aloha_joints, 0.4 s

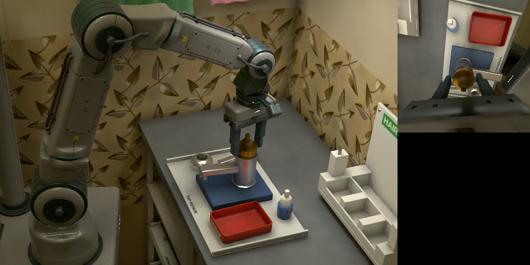R joints -7 11 14 107 -3 63 81, 470 144 975, -1 0 -100, -86 -52 1, 58. Torso joints 411. Camera 268 -1086 1853, 6 82 -56, 100 -5 3
[-0.119, 0.194, 0.245, 1.865, -0.046, 1.096, 1.409, 0.53, 0.411]

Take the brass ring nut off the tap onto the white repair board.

[-0.168, 0.191, 0.190, 1.866, -0.035, 1.094, 2.365, 0.53, 0.411]
